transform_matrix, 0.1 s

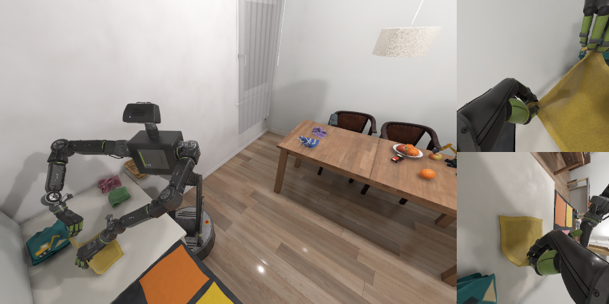R 436 -392 892, 51 -14 -85, -13 96 -23, 0, tips 16 47 121, 22 56 125, 3 56 125, -13 51 121, -28 53 109. L 560 -206 889, 28 -31 -91, -62 66 -42, 0, tips 17 -43 123, 22 -56 125, 4 -54 125, -13 -50 122, -27 -52 109. Base. Camera 860 539 1774, -81 -10 -58, -10 99 -4
right matrix: -0.852 -0.133 0.507 0.436 -0.231 0.963 -0.137 -0.392 -0.470 -0.234 -0.851 0.892; gripper: 0.000; thumb: 0.016 0.047 0.121; index: 0.022 0.056 0.125; middle: 0.003 0.056 0.125; ring: -0.013 0.051 0.121; little: -0.028 0.053 0.109
left matrix: -0.732 -0.620 0.283 0.560 -0.681 0.661 -0.315 -0.206 0.008 -0.423 -0.906 0.889; gripper: 0.000; thumb: 0.017 -0.043 0.123; index: 0.022 -0.056 0.125; middle: 0.004 -0.054 0.125; ring: -0.013 -0.050 0.122; little: -0.027 -0.052 0.109
base: 0.000 0.000 0.000

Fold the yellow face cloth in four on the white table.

right matrix: -0.852 -0.133 0.507 0.434 -0.231 0.963 -0.137 -0.391 -0.470 -0.234 -0.851 0.890; thumb: 0.018 0.059 0.116; index: 0.020 0.046 0.121; middle: 0.004 0.051 0.122; little: -0.027 0.053 0.109
left matrix: -0.731 -0.620 0.283 0.558 -0.682 0.660 -0.315 -0.205 0.008 -0.423 -0.906 0.888; thumb: 0.017 -0.058 0.116; index: 0.021 -0.043 0.120; middle: 0.004 -0.051 0.123
